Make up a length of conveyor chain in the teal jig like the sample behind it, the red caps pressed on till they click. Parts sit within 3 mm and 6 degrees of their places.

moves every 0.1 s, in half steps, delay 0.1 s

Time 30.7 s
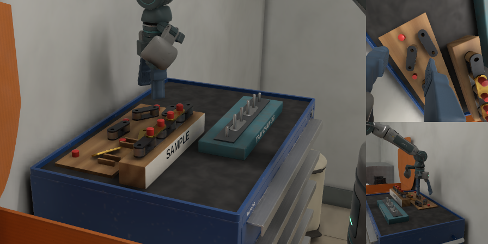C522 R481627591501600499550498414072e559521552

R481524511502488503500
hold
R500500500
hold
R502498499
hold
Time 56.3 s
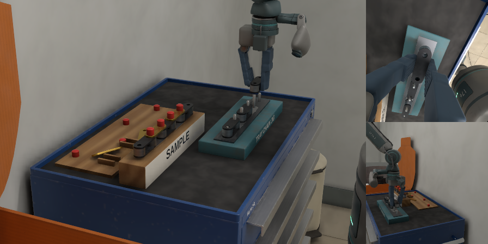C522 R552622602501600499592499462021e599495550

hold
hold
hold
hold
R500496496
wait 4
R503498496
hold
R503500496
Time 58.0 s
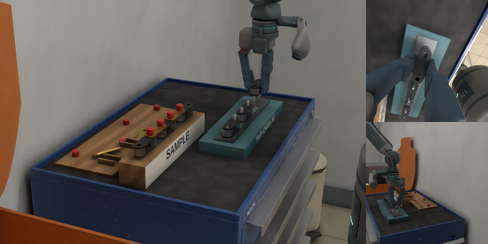C522 R552624602501600499592498462021e598495551

R503508496
R501508497501500502500
R501506497
R501506497
R501506497
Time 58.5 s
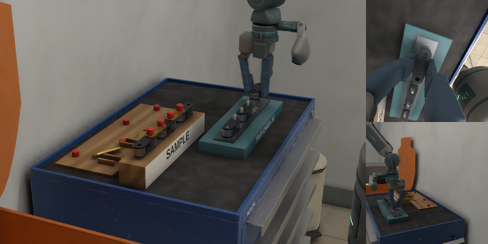C522 R552627602501600499592499462021e597496552

R501506497
R501506497
R503508496
R503508496
R502508499
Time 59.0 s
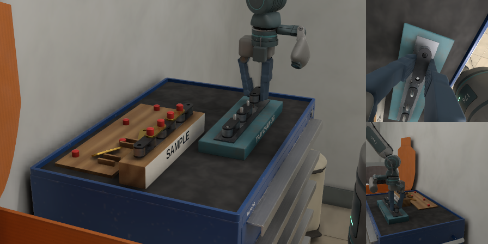C522 R552629602501600499592499462021e596497553

R502506499
R501506497
R501506497
R501506497
hold
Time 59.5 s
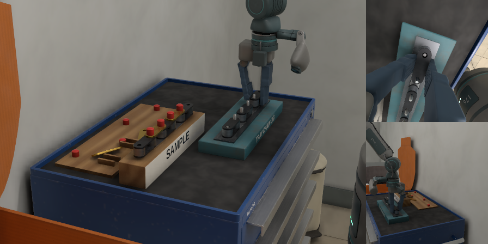C522 R552632602501600499592499462021e595498555

R503500496
hold
hold
R503500496500500500517
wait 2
R503498498
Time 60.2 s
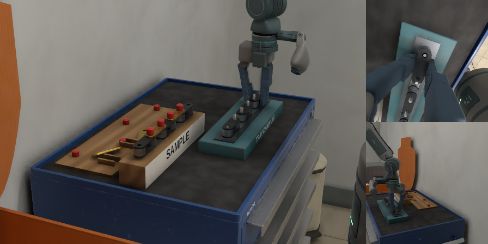C522 R552632602501600500592499462030e595498555

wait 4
R501498497
hold
hold
R501488497500500500490
R501474497
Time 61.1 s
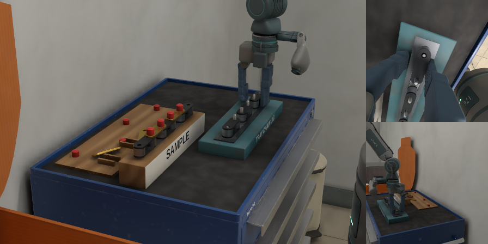C522 R552632602501600499592499462038e595498554

R501448497
R500428496
R491420491
R475428484501496497500
R441450469501490493500
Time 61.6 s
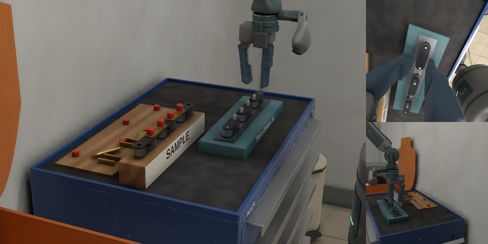C522 R549615600502600500593498463028e600493547

R409470452501484490500
R386488440502482487500
R378494438505480488500
R377498436505480488500
R376500434503480489500
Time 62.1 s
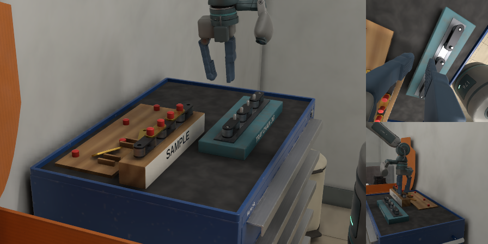C522 R523613587512599504597490477028e584499544

R376508434504480491500
R377522436506480490500
R382546440506480490500
R391566444505482493500
R414570457504484495500
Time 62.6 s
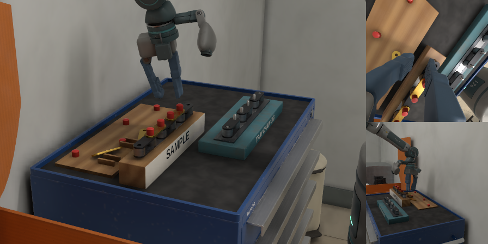C522 R492621572521597511598480493028e559515539

R439560468503488496500
R465538483
R484520493501498502500
R497506499
hold
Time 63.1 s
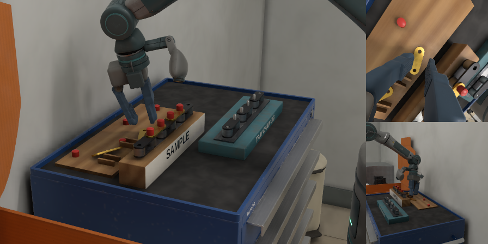C522 R482630567522597514598478498028e550524537

hold
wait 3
R504496503
hold
hold
hold
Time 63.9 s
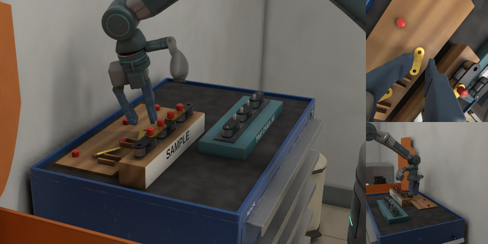C522 R483630568522597513598479498028e550524538

R500504500
R500510500500498500500
R502522499
R502532499
R503536498
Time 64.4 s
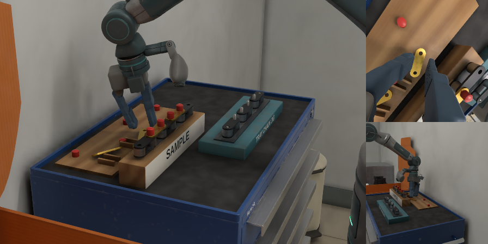C522 R482636568522597514598478499028e549526538

R502530499
R502518499500500500500
R504510500
R504510500
hold
hold
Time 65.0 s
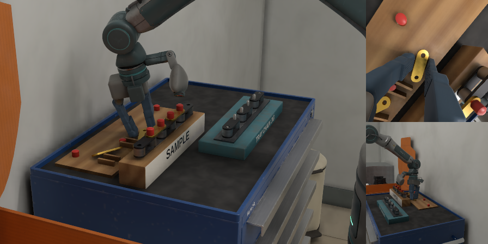C522 R482638568520597513598480499026e548528538

R506510499501500497474
hold
hold
hold
hold
hold
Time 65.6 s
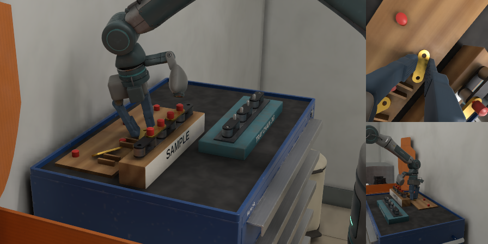C522 R482638568521597514598479499020e547528538

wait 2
R507500501
R507486501
R507456501
R510420501500502500500
R528398509500506500500
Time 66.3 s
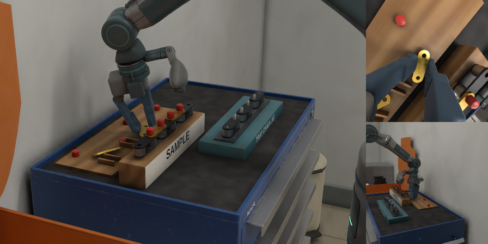C522 R483631568522597514598478498020e550524538

R555396520500510500500
R589410533500516500500
R616428543500520500500
R633454549499522498500
R637474552501524497500
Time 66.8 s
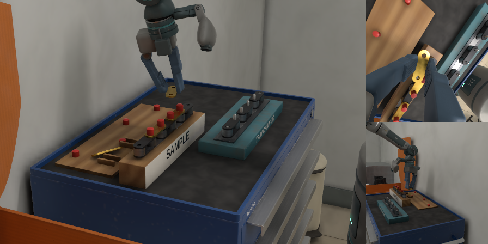C522 R509611577523597510596479483020e570506539

R637490552501526497500
R636498550501524497500
R629514547501522497500
R620532543501522497500
R595546534502518499500
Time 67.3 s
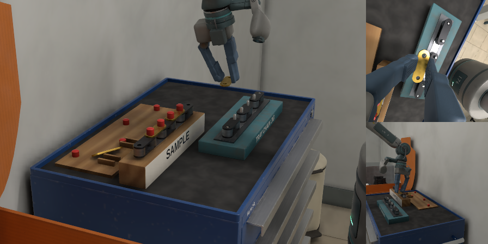C522 R537613588525597506591479466020e587497543

R569550525502512499500
R542538513502506499500
R521522504
R507506501500502500500
hold
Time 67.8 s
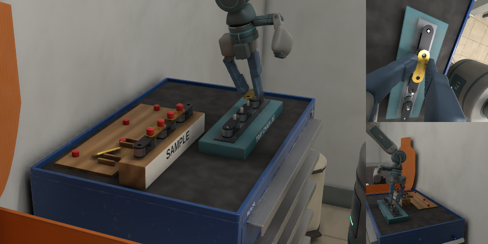C522 R547622592525597505589478460020e589498547

hold
R501498497
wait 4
R502498495
hold
hold
hold
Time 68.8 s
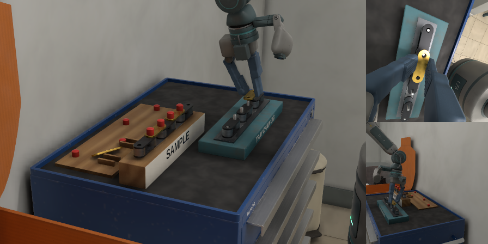C522 R547622592525597504589478460020e588498547

hold
R502498499
hold
R502502499
R502504499
R502506499
R501504497
R503506496
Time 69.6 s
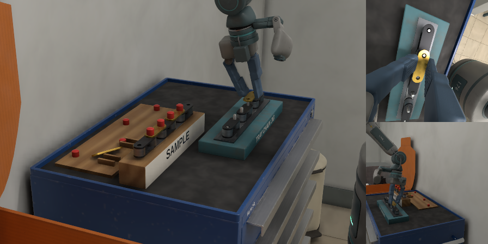C522 R547624592526597504589478460020e588498547

R503506496
R501508497
R501506497
R502506499
R502506499
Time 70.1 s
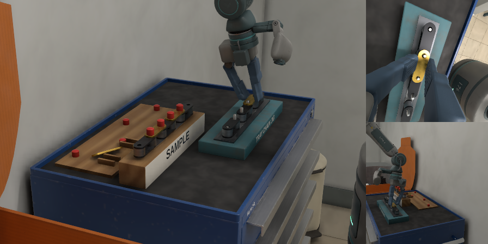C522 R547626592526597504589478460020e587499548

hold
hold
R503500496500500500510
R503498496500500500508
hold
hold
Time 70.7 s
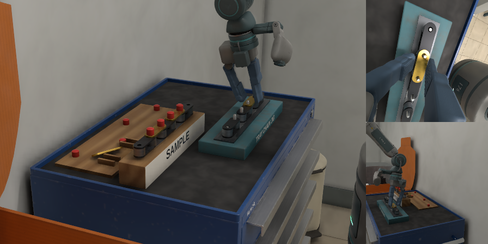C522 R548626592526597504589478460028e586499548

hold
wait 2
R503488496
R502476492
R486450483501504502500
R460432470499508503500
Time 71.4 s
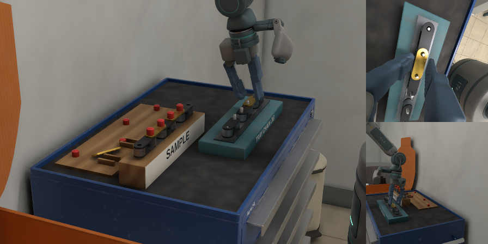C522 R546620590525597504588479458028e589497546

R426426450497514504500
R400438432496518505500
R384460423496522505500
R379480419496522505500
R379494419496522505500
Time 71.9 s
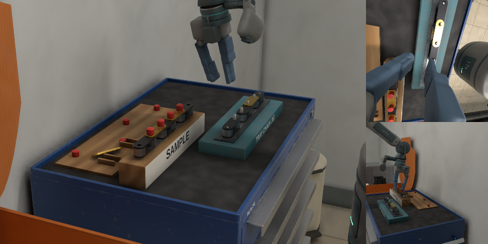C522 R523609575522597499582480446028e582499540

R379498419495522507500
R379500419495524507500
R379504419495524507500
R377522420496522509500
R378544422496522509500
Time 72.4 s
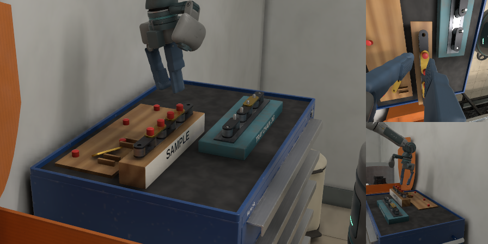C522 R492610556517598492571482432028e565509536

R385568425498522508500
R395582431498520508500
R416578444498516508500
R438564459498512505500
R466540476
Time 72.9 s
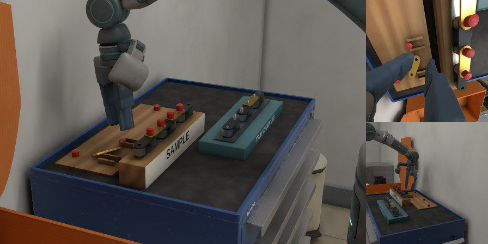C522 R467628539511599488560484422028e547527532

R484522488499504503500
R496506497
hold
hold
hold
hold
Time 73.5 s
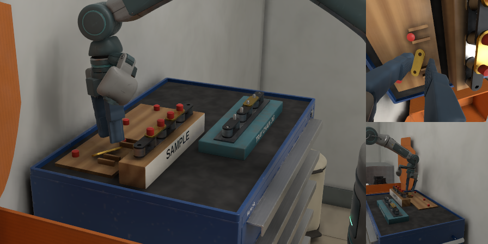C522 R465630539510599488560485421028e545529532

R504498503
R505498504
hold
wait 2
R503500501
R502506499498500501500
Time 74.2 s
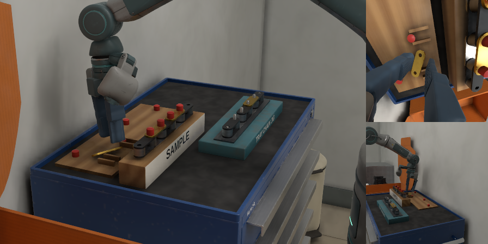C522 R465631539510599488560485421028e545529532

R502518499498502501500
R503528501
R503530501
R503526501
R502516499
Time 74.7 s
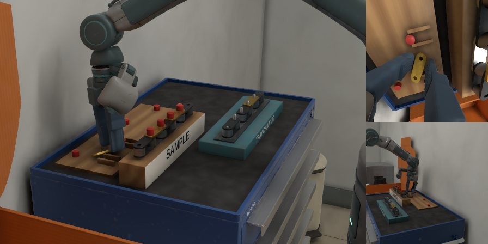C522 R465637539510599487559484421028e544532532

R503506501
R501498502
R499498507
R494498510
R493498513
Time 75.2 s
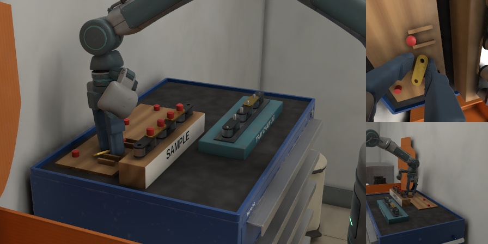C522 R465638540509599487559484421028e543533533

R495496512
R496496509
R498496505501500497500
R500496500502498495500
R503492496503498489500
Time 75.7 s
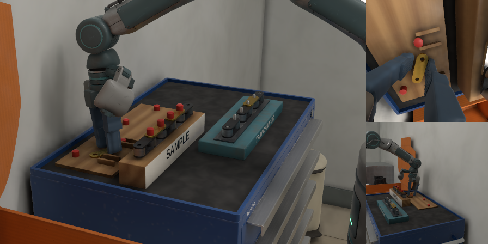C522 R463638542511599488559483421028e541536534

R502490495505496484500
R502490495505496484500
R502492495503498485500
R503492498
R504496500
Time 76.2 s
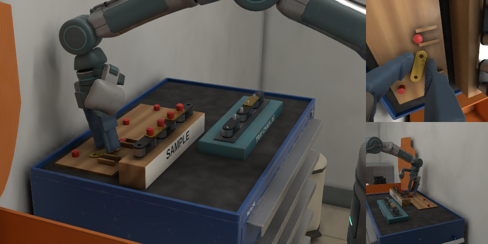C522 R463637541524597491558478422028e537544532

hold
hold
hold
R503500501502498499500
R503502501502496499500
R503506501500494500500
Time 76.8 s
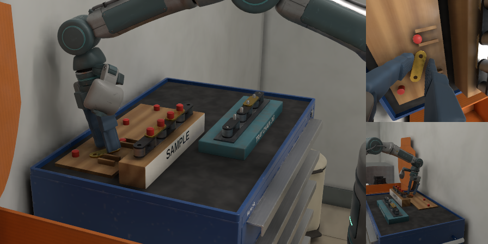C522 R463637541524597491559479422028e537544532

R503508501500496500500
R503510501
R503508501
R504508500
R504510500
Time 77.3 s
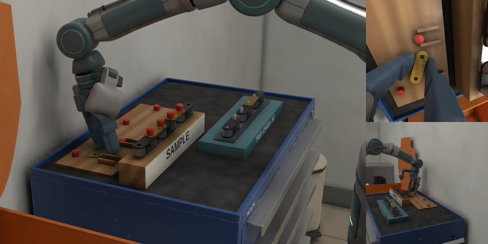C522 R463638541524597492560479423027e536545532

hold
hold
R505508497499500498473
hold
hold
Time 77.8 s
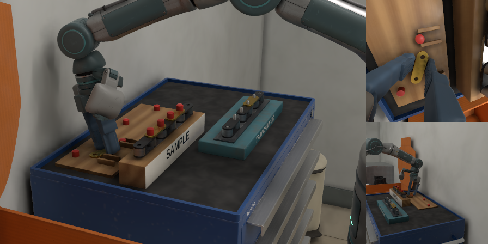C522 R463638541523597493561480423021e536545532

hold
hold
hold
R506498499
R509484500
R518454504500496500500
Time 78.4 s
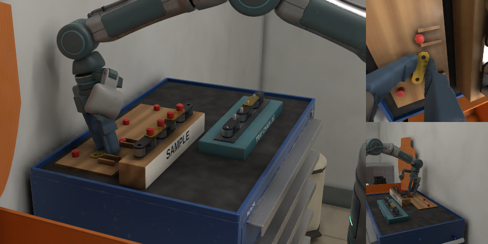C522 R463638541524597492560479423020e537545532

R535418513500494500500
R570392527500488500500
R603386541500482500500
R626392549500476500500
R635404553499476498500
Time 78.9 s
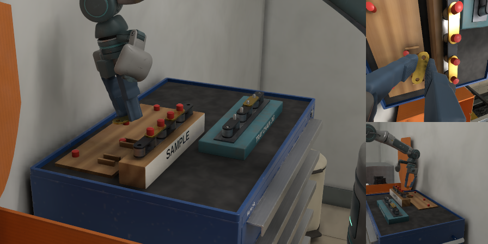C522 R482615548524597495570480431020e554519533

R637430552501474497500
R638454554501474497500
R637484552501474497500
R635510553501476497500
R631542550501476497500
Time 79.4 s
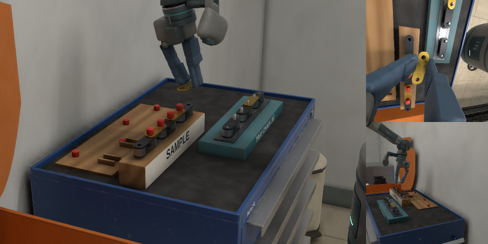C522 R515606561524597501583480448020e579499534

R620564547502478499500
R598568537502482499500
R572558526502486499500
R541538516
R520520507502496499500
